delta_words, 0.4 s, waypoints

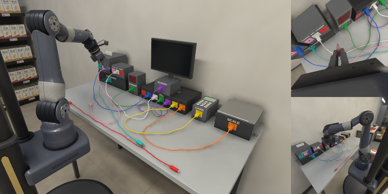R -256 340 1144, 40 88 23, 50 0 -87, 11. Base. Camera 551, 0 44 90, 100 0 0

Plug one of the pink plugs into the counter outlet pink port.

R left 19 up 8 away 100 ccw 12 close 11 B500500500
